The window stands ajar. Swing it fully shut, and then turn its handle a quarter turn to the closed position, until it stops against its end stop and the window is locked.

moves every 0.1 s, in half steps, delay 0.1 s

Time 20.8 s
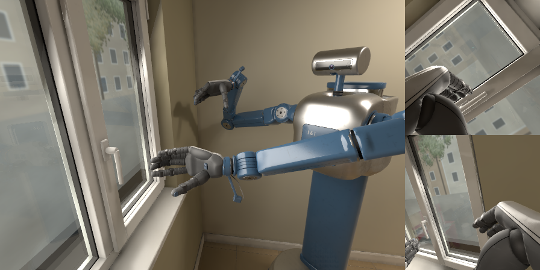C517 R509536514477561424404475510137t521484675i530648677m506649678r482650673l460647646e551591632 L467578390417499444556500417136t521515675i530357679m506351678r482350672l461353646e627532354

hold
hold
hold
hold
hold
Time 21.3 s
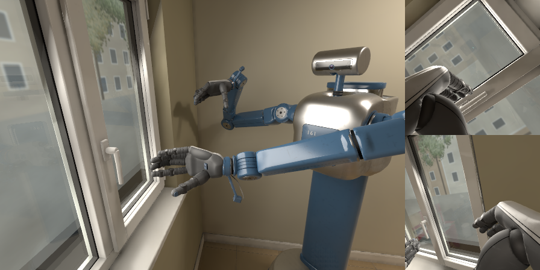C517 R509536514477561424404475510137t521484675i530648677m506649678r482650673l460647646e551591632 L467578390417499444556500417136t521515675i530357679m506351678r482350672l461353646e627532354

hold
hold
hold
hold
hold
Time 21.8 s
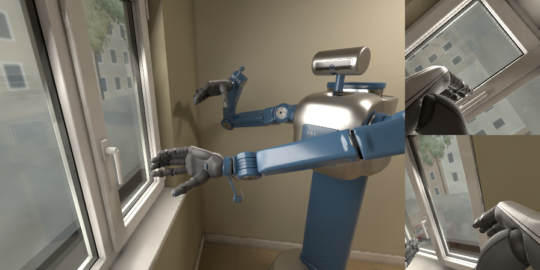C517 R509536514477561424404475510137t521484675i530648677m506649678r482650673l460647646e551591632 L467578390417499444556500417136t521515675i530357679m506351678r482350672l461353646e627532354

hold
hold
hold
hold
hold
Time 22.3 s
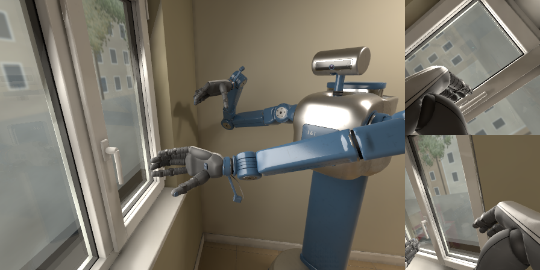C517 R509536514477561424404475510137t521484675i530648677m506649678r482650673l460647646e551591632 L467578390417499444556500417136t521515675i530357679m506351678r482350672l461353646e627532354

hold
hold
hold
hold
hold
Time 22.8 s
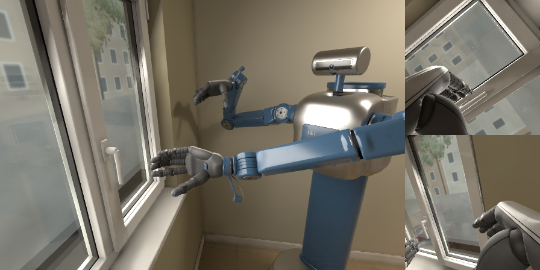C517 R509536514477561424404475510137t521484675i530648677m506649678r482650673l460647646e551591632 L467578390417499444556500417136t521515675i530357679m506351678r482350672l461353646e627532354

done
